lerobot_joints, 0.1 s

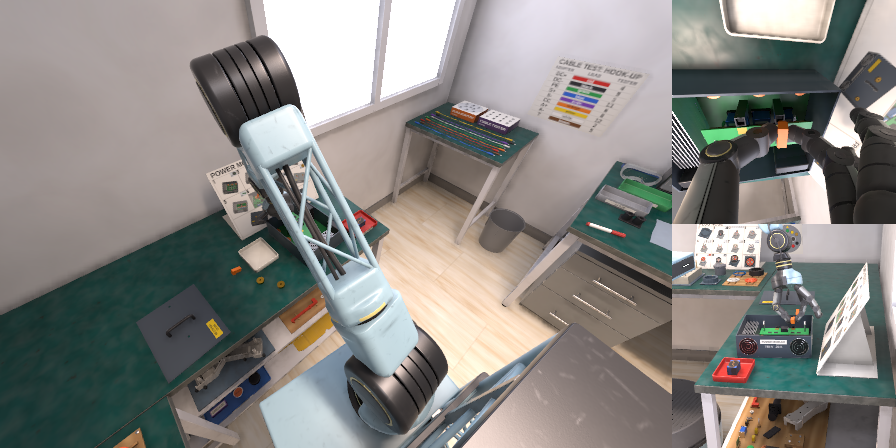R joints -10 38 -16 111 -10 19 -3, 741 -83 99, 23 -22 -95, 96 22 18, 8, tips 0 -19 175, 30 95 176, 0 13 177, -30 94 176. Torso joints 480. Camera 7 160 862, 57 -38 -73, -55 -84 0
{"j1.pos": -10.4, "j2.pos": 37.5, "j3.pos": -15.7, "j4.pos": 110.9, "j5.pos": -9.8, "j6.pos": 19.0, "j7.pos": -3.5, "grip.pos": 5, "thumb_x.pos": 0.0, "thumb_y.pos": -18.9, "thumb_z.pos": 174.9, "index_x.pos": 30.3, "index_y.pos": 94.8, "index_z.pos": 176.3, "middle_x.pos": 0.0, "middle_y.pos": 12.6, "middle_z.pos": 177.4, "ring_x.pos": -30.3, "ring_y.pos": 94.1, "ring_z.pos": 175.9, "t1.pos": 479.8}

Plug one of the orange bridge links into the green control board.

{"j1.pos": -16.3, "j2.pos": 38.4, "j3.pos": -21.5, "j4.pos": 113.5, "j5.pos": -11.4, "j6.pos": 13.3, "j7.pos": 1.0, "grip.pos": 0, "thumb_x.pos": 0.0, "thumb_y.pos": -6.5, "thumb_z.pos": 169.7, "index_x.pos": 30.3, "index_y.pos": 95.1, "index_z.pos": 175.9, "middle_x.pos": 0.0, "middle_y.pos": -6.6, "middle_z.pos": 168.3, "ring_x.pos": -30.3, "ring_y.pos": 94.6, "ring_z.pos": 175.7, "t1.pos": 479.8}
